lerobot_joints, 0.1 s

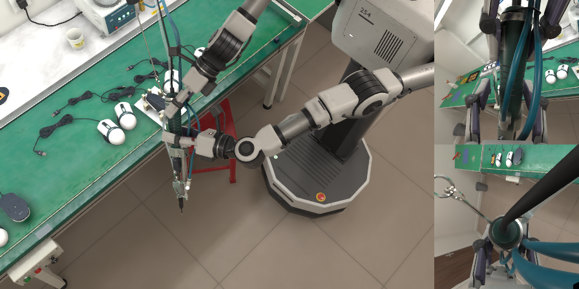R joints 143 -7 88 153 11 -72, 754 -220 544, 72 -10 -69, -68 -27 -68, 38. L joints 107 -22 35 95 -46 -143, 789 -186 502, 38 -89 -25, -77 -16 -62, 55. Torso joints 835. Camera 1113 252 1532, -33 -29 -90, -71 70 4
{"right_j1.pos": 143.5, "right_j2.pos": -7.3, "right_j3.pos": 87.8, "right_j4.pos": 152.7, "right_j5.pos": 10.9, "right_j6.pos": -71.9, "right_grip.pos": 40, "left_j1.pos": 106.6, "left_j2.pos": -21.5, "left_j3.pos": 35.1, "left_j4.pos": 95.1, "left_j5.pos": -46.2, "left_j6.pos": -143.5, "left_grip.pos": 58, "t1.pos": 834.6}

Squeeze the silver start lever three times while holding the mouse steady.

{"right_j1.pos": 143.5, "right_j2.pos": -7.6, "right_j3.pos": 87.6, "right_j4.pos": 154.7, "right_j5.pos": 10.8, "right_j6.pos": -73.2, "right_grip.pos": 1, "left_j1.pos": 107.0, "left_j2.pos": -21.6, "left_j3.pos": 35.9, "left_j4.pos": 95.6, "left_j5.pos": -46.4, "left_j6.pos": -143.9, "left_grip.pos": 58, "t1.pos": 834.6}
